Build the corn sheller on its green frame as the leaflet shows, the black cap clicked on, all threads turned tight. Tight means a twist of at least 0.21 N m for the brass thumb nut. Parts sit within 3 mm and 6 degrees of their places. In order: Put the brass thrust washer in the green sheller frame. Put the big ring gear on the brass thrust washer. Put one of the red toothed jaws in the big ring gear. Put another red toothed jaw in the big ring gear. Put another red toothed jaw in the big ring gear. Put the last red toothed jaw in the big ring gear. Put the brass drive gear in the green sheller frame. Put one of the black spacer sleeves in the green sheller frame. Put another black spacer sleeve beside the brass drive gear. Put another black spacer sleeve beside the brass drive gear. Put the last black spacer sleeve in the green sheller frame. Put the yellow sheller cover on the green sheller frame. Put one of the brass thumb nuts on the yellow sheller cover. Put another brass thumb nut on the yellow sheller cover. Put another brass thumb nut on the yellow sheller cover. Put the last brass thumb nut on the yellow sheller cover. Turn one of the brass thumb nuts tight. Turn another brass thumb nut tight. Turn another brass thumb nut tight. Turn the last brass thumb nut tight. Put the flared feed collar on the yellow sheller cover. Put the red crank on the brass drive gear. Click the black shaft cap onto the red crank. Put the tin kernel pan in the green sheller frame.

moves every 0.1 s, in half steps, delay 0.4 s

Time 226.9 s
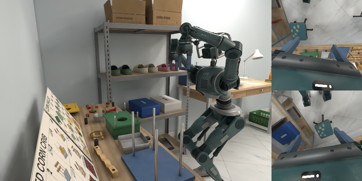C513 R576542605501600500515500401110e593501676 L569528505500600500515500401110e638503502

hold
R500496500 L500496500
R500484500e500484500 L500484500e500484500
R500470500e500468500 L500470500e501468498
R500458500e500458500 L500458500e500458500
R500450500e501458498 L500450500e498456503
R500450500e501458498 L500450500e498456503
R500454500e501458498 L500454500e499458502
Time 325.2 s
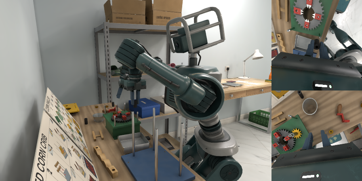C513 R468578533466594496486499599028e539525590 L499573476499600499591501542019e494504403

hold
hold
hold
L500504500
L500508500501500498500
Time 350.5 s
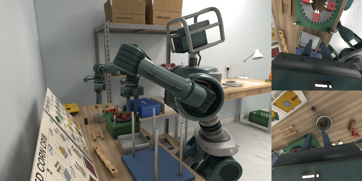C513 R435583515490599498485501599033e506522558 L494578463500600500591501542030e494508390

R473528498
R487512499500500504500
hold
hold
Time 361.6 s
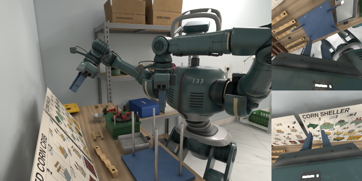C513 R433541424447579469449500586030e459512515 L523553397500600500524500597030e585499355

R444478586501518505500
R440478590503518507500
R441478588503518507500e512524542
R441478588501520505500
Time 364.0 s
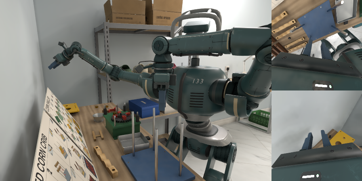C513 R362527530418555517519499598030e466538542 L523553397500600500524500597030e585499355

R465590544500508504500
R465590540500506504500
R465588540502506504500
R466586538501508503500
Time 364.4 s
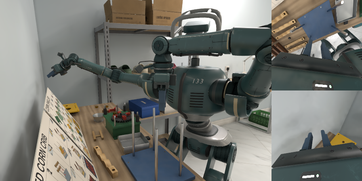C513 R352543543417551523526500596030e467543544 L523553397500600500524500597030e585499355

R470580535501506503500
R476560528501504503500
R485538517
R494518506499502502500
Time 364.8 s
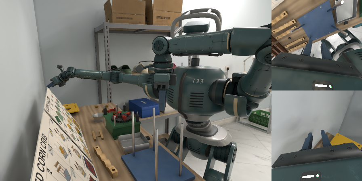C513 R345563552417548528532500595030e466544543 L523553397500600500524500597030e585499355

hold
hold
hold
hold
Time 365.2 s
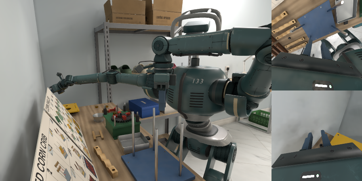C513 R340575558417546531535500594030e461543537 L523553397500600500524500597030e585499355

hold
hold
R498500499
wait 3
R500504500 L500504500
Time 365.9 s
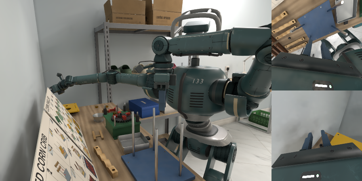C513 R340575558417546531535500594030e461543536 L523553397500600500524500597030e585499355

R500516500e500516500 L500516500e500516500
R500532500e500534500 L500534500e500534500
R500546500e500544500 L500546500e500544500
R500554500e498544499 L500552500e499546497
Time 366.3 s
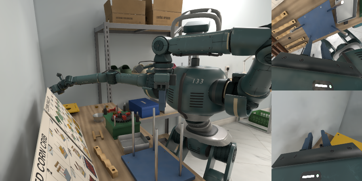C513 R340575558417546531535500594030e461543536 L523553397500600500524500597030e585499355

R500546500e498542499 L500546500e499542497
R500538500e500540500 L500538500e500540500
R500538500e500540500 L500536500e502540501
R500532500e500540500 L500532500e502538504
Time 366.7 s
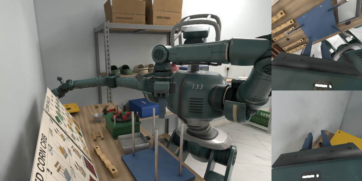C513 R340583558417546531535500594030e461549536 L523561397500600500524500597030e585505355

R500518500e502526501 L500518500e501524503
hold
hold
hold
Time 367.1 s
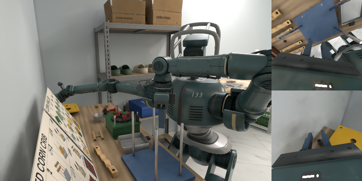C513 R340592558417546531535500594030e460558536 L523570397500600500524500597030e584514355

hold
R497520501
R493542500
R493552500501500498500
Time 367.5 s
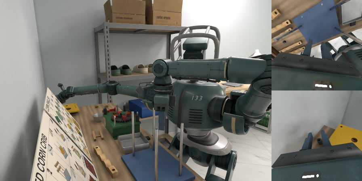C513 R340593558417546531535500594030e461561536 L523571397500600500524500597030e585517355

R496550500
R497540501
R498528499
R501514498
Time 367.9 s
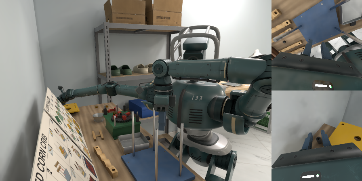C513 R339599558417546531535500594030e459562534 L523571397500600500524500597030e585517355

hold
hold
R500500500502498501470
hold
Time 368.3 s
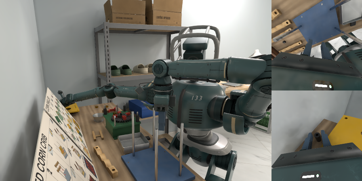C513 R339607558417546531535500594030e457565530 L523571397500600500524500597030e585517355

R500500500500500500500
hold
hold
hold
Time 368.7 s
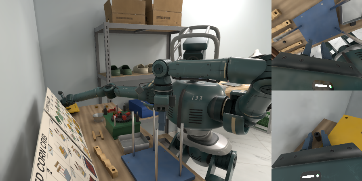C513 R339607558417546531534499594024e457565530 L523571397500600500524500597030e585517355

R500476500 L500472500
R500448500 L500442500
R502424501 L502418501
R499414502 L500408500
R499410502 L500418500
